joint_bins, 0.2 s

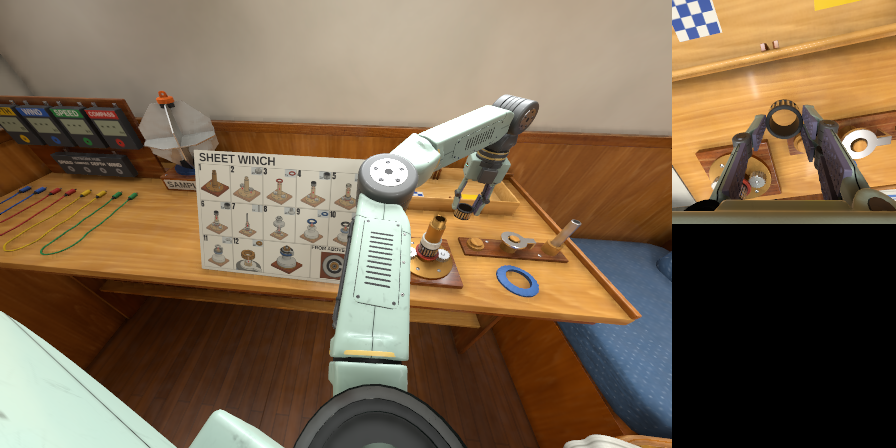R joints -22 106 90 58 77 99 -45, 865 -88 943, 1 0 -100, 15 -99 0, 45. Torso joints 604. Base. Camera 232 35 1340, 67 31 -67, 42 -91 0

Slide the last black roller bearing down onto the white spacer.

107 138 119 158 117 132 99 84 128 128 128 128
